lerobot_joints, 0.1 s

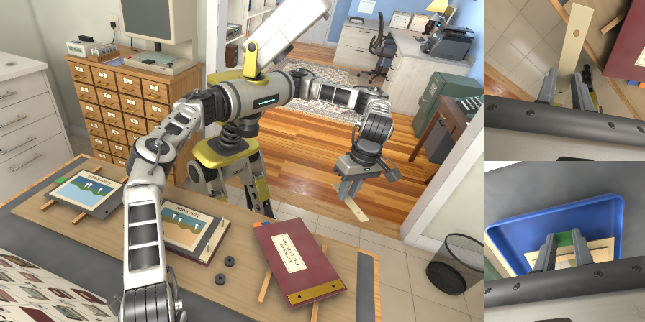R joints 98 55 -119 35 -69 82 -53, 493 -584 43, 0 -1 -100, -50 87 -1, 25. L joints 96 7 -83 73 -86 99 43, 475 -17 141, 0 0 -100, -41 -91 0, 23. Torso joints 373. Base. Camera 675 -620 626, -58 56 -59, 64 76 9
{"right_j1.pos": 98.4, "right_j2.pos": 54.6, "right_j3.pos": -118.6, "right_j4.pos": 34.5, "right_j5.pos": -69.4, "right_j6.pos": 81.8, "right_j7.pos": -52.6, "right_grip.pos": 23, "left_j1.pos": 96.3, "left_j2.pos": 6.6, "left_j3.pos": -82.9, "left_j4.pos": 73.0, "left_j5.pos": -86.3, "left_j6.pos": 99.4, "left_j7.pos": 42.9, "left_grip.pos": 21, "t1.pos": 373.3, "forward.pos": 0.0, "left.pos": 0.0, "turn_left.pos": 0.0}

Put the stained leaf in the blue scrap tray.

{"right_j1.pos": 96.2, "right_j2.pos": 54.5, "right_j3.pos": -118.1, "right_j4.pos": 34.3, "right_j5.pos": -68.8, "right_j6.pos": 79.9, "right_j7.pos": -52.7, "right_grip.pos": 0, "left_j1.pos": 96.3, "left_j2.pos": 6.6, "left_j3.pos": -82.9, "left_j4.pos": 73.1, "left_j5.pos": -86.3, "left_j6.pos": 99.4, "left_j7.pos": 43.0, "left_grip.pos": 0, "t1.pos": 373.4, "forward.pos": 0.0, "left.pos": 0.0, "turn_left.pos": 0.0}
